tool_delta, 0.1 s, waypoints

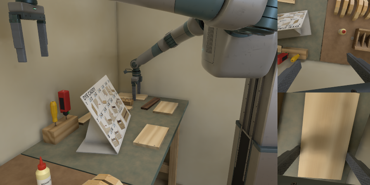R -14 516 1572, 2 100 7, 25 -8 97, 128. L -362 96 730, 0 100 0, -8 0 -100, 128. Base. Camera 538, 0 30 95, 100 0 0

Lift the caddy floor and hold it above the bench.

R501503502504500499500 L500500500500500500500 B500500500
